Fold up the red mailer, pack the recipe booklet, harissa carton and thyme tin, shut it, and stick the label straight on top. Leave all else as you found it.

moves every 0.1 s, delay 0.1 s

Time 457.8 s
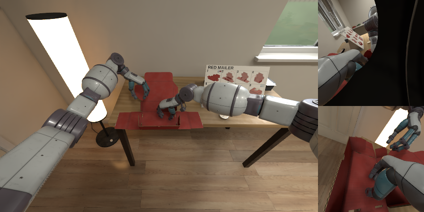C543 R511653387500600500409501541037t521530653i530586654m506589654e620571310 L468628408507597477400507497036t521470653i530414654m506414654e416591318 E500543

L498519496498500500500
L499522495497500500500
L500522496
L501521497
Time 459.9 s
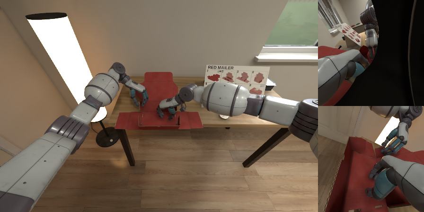C543 R511653387500600500409500541037t521530653i530586654m506589654e620571310 L468640405507596473400507497011t522460653i530427655m506429654e416597316 E500543

Lt500496500i500505500m500505500
Lt500496500i500505500m500501500
Lt500496499i500503499m500502499
Lt501487496i499507497m500505497
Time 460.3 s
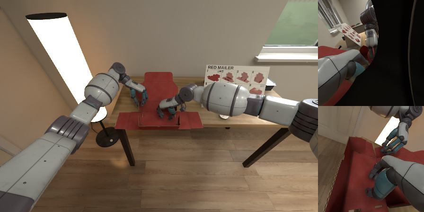C543 R511653387500600500409500541037t521530653i530586654m506589654e620571310 L468640405507596473400507497003t522456653i530433655m506432655e416597316 E500543

Lt502478492i499512494m501509495
Lt502477491i499513494m501511495
Lt503477491i500514494m501512495
hold
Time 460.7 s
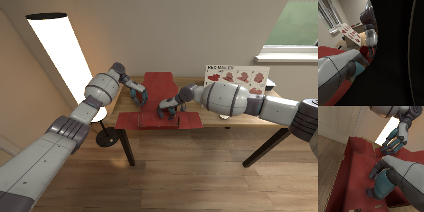C543 R511653387500600500409500541037t521530653i530586654m506589654e620571310 L468640405507596473400507497000t522453652i529436653m506432655e416597315 E500543

hold
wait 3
L500502492503500500500
L501503481507500500500
R502511499500500499500 L501507475509500500500
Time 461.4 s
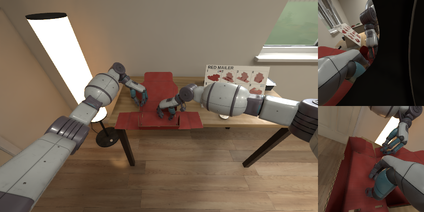C543 R511653387500600500409500541037t521530653i530586654m506589654e620571309 L468640403507597475400507497000t522453652i531436653m506433655e414599314 E500543

L501510475509499500500
L502515478507499500500e477522474
L502518482504500500500e484517479
L501517490499500500500
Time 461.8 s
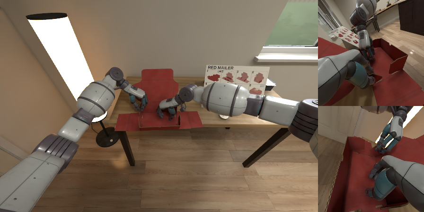C543 R511653387501600500409501541037t520530653i530586654m506589654e620571310 L469642395507599489400507498000t522453652i531436654m506434654e404610302 E500543

L501515496495500500500
L500514501493500500500
L500514502493500500500
L500514502494500500500
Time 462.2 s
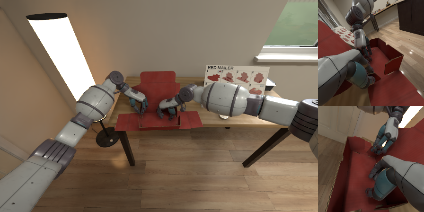C543 R511653387501600500409501541037t520530653i530586654m506589655e620571310 L469645391507599487400507498000t522452652i531435654m506434654e403612301 E500543

L500515502494500500500
hold
hold
hold
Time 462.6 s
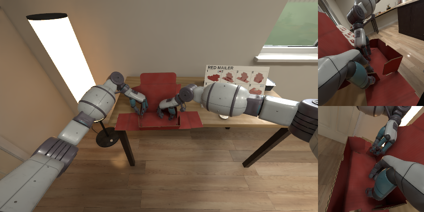C543 R511653387501600500409501541037t521530653i530586654m506589655e620571310 L469646391508598482400508498000t523452652i531435654m506434654e405611302 E500543

R502498501499499499500m500501500
R502483500499497499500t501495501i500504501
R502465498t500496500i500503500m500502500 L500510502
R505454494500499500500m500502500e514476496
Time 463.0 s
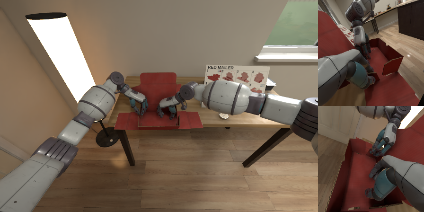C543 R512648386501600500408501538043t521527654i530590655m506590655e620569309 L469647391508598482400508498000t523452652i531435654m506434654e404611301 E500543

R512453491501499502500e521476490
R521459490501499505500e530482480
R538475489503500510500
R553490489505500515500
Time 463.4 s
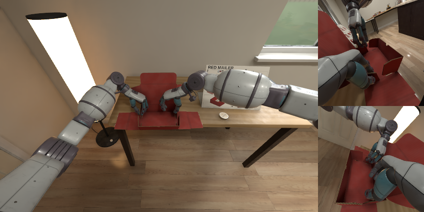C543 R518629382497600502407496537046t521525653i530591655m506592655e629561305 L470647391508598482400508498000t522452652i531435654m506434654e405611301 E500543

R562501489506500518500
R562504489507500519500e543521438
R558505490507500519500e535520441
R555506491506500518500e527520446 L500508501497500501500
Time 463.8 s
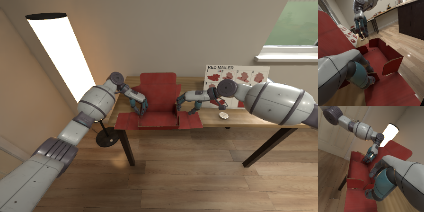C543 R541628377472595512412470536047t521524653i530591655m506592655e648567282 L469647391508598482400508498000t523452652i531435654m506434654e404611301 E500543

R551511491506500517500e519520454
R546517492506500516500e512522461
R540525492506499516500e505527468
R536532492505499516500
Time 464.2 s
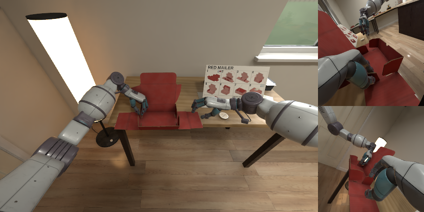C543 R560631374451585520421447531047t521524653i530591655m506592655e657575263 L469647391508598481400508498000t523452652i531435654m506434654e405611302 E500543

R533538492505499516500
R533541491506498516500
R533543491506498517500e483547486
R533544491506498517500e474555488
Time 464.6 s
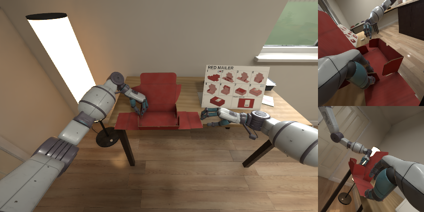C543 R573644370432569525435428524047t521524653i530591655m506592655e656589253 L470647391508598481400508498000t523452652i531435654m506434654e405611301 E500543

R528545492505498516500e466559492
R517546495504498513500e461555499
R505547498503498509500e457550507
R496545501502498506500e456543512
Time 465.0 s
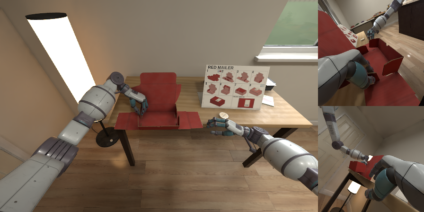C543 R582660367419551527451414516047t521524653i530591655m506592655e643611250 L469647391508598481400508497000t523452652i531435654m506434654e404611301 E500543

R493538501500498504500e463532512
R494523500e479517507 L500508500
hold
R500502501
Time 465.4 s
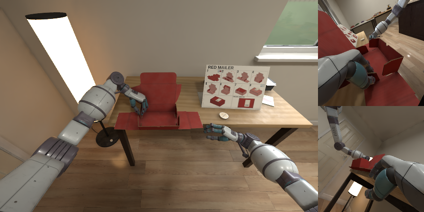C543 R580671367415546526456411514047t521524653i530591655m506592655e629624254 L470647391508598481400508498000t523452652i531435654m506434654e405611301 E500543

hold
R495502501
R486502501500501500500e493509494
R477501502e488515490
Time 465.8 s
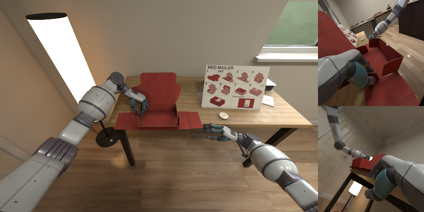C543 R579672367416547526455412514047t521524653i530591655m506592655e629624254 L469647391508598481400508497000t522452652i531435654m506434654e405611301 E500543

R474497503500501500500e486516490
R479488504500500499500e489512492
R488473506500497499500e494506498
R495462507499494498500e503497504
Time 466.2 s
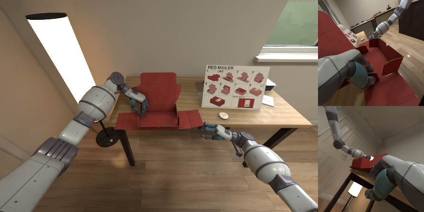C543 R570668368416548527454412514046t521524653i530591655m506592655e624630250 L469647391508598481400508498000t523452652i531435654m506434654e405611301 E500543

R494458508499493498500e509489510
R489458508499493498500e510486512
R482461507499493498500e507488514
R477463508500492498500e503490517
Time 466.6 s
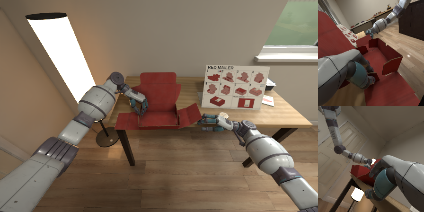C543 R566651370416551518451414510046t521524653i530591655m506591655e626627253 L469647391508598481400508497000t522452652i531435654m506434654e405611301 E500543

R472468510500492498500e498491522
R469471512499492498500e494491526
R465476513499492498500e489493529
R462481514500491498500e485494531
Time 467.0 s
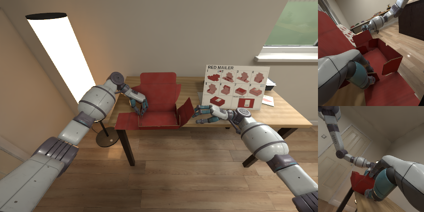C543 R554637373416553508447415505046t521524653i530591655m506591655e626623262 L469647391508598481400508497000t522452652i531435654m506434654e405611301 E500543

R460487514500491498500e481495533
R465492513500493498500m500501500
R479498507i500501500
hold
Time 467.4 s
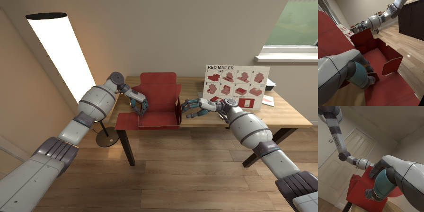C543 R540632377417556498444417498046t521525653i530590654m506592655e619620274 L470647391508598481400508498000t522452652i531435654m506434654e405611301 E500543

R501501501500500500500
Ri500501500
hold
hold
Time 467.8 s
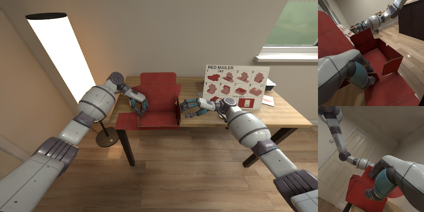C543 R539632377417556498444417498046t521525653i530591654m506592655e618620276 L469647391508598481400508498000t522452652i531435654m506434654e405611301 E500543

R500500498497505495500t500497500i500504500m500502500
R501498495495510490500t500494500i500509500m500506500
R502496492494512487500t500491500i500513500m500509500
R502496492495512488500t501489500i500516500m500510500
